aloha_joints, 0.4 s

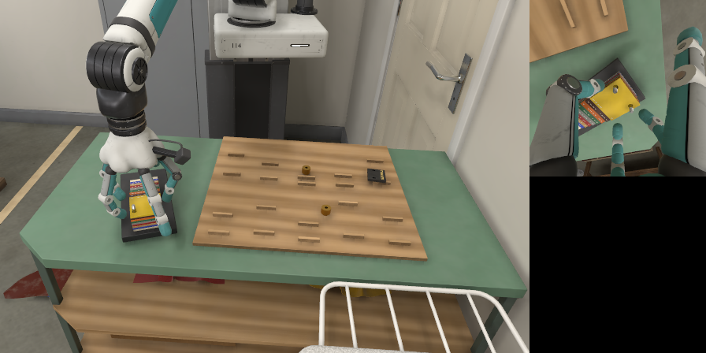R joints 22 59 60 0 61 58, 706 -261 66, 0 0 -100, 18 -98 0, 72, tips 0 -45 147, 109 -35 133, 26 35 147, -26 35 147, -106 -34 135. Torso joints 712. Base. Camera 1319 -119 540, -81 12 -57, 12 99 3
[0.386, 1.026, 1.045, 0.001, 1.073, 1.007, 0.46, 0.000, -0.045, 0.147, 0.109, -0.035, 0.133, 0.026, 0.035, 0.147, -0.026, 0.035, 0.147, -0.106, -0.034, 0.135, 0.712, 0.000, 0.000, 0.000]

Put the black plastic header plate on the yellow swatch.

[0.387, 1.015, 1.042, 0.001, 1.087, 1.006, 0.47, 0.000, -0.045, 0.146, 0.113, -0.036, 0.129, 0.027, 0.037, 0.147, -0.027, 0.037, 0.147, -0.110, -0.036, 0.131, 0.712, 0.000, 0.000, 0.000]
